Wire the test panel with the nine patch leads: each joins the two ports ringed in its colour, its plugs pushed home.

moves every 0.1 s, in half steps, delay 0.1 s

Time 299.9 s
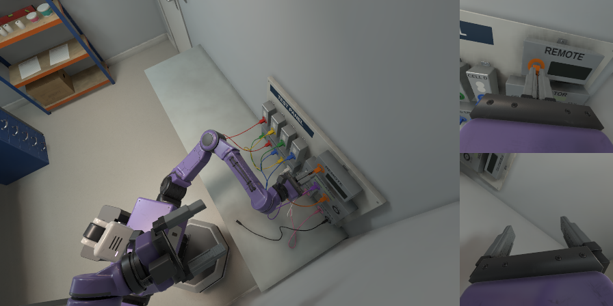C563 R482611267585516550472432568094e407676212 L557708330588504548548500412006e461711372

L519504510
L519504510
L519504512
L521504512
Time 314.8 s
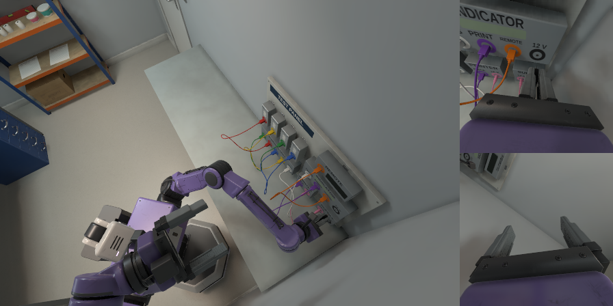C563 R482611268585516550473432568094e407676213 L570742295576551541547501412011e468701330

hold
hold
hold
hold
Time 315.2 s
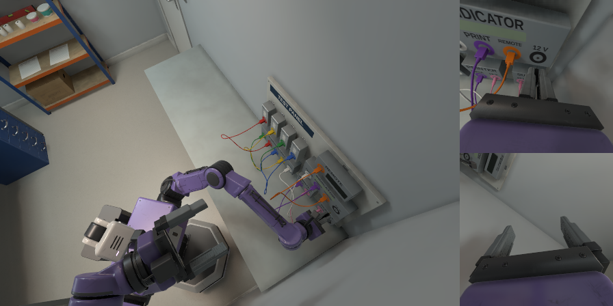C563 R482611268585516550473432568094e407676213 L572743297576551541547500412011e469702330

hold
L500502500
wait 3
L513500506501500497500
L523500511
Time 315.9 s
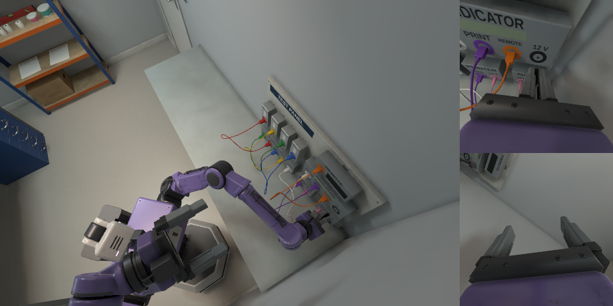C563 R482611268585516550473432568094e407676213 L572744297576551541548500412011e469702330

L531500515501500496500
L528500513501500496500
L523498511
L518498509
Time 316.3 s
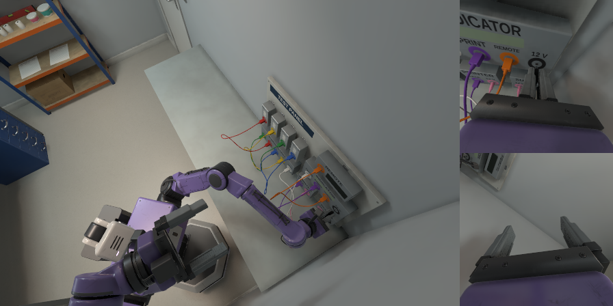C563 R482611268585516550473432568094e407676213 L577744299577549542548500412011e470704329

L515498507
L515498507
L518498509
L521498512
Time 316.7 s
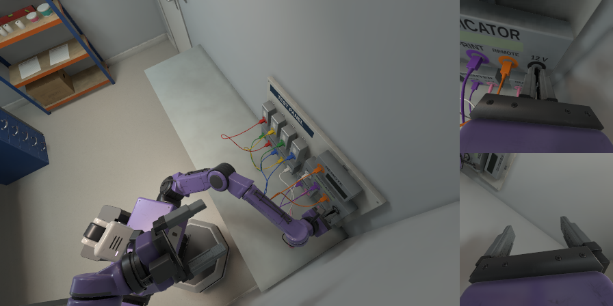C563 R482611268585516550472432568094e407676213 L578744300576549542548500412011e471705329

L523498511
L523498511
L521500512
hold
